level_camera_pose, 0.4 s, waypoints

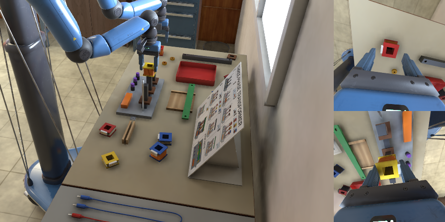R -52 725 1267, 0 100 0, -98 0 17, 55. L -13 804 1725, 0 100 0, 99 0 -11, 75. Base. Camera 1672, 2 61 79, 100 -4 0
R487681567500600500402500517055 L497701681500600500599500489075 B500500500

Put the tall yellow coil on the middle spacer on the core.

R487684567500600500402500518045
